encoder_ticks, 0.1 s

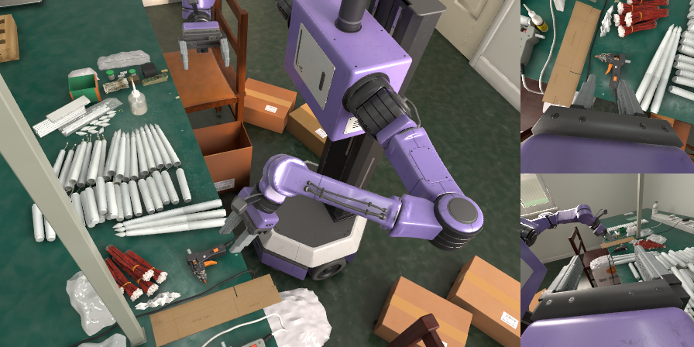R joints 138 78 42 135 14 -32 96, 402 -76 1007, 17 98 -11, 99 -17 1, 94. L joints 135 92 46 134 38 83 30, 478 349 852, 57 7 -82, 13 -99 0, 42. Torso joints 603. Camera 629 758 1679, -27 -54 -80, -93 37 7
3623,2933,2526,3579,2203,1682,3136,94,3589,3099,2569,3570,2482,2990,2393,42,603

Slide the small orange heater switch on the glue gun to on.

3623,2933,2526,3579,2203,1681,3136,94,3566,3058,2538,3552,2481,2928,2441,42,603
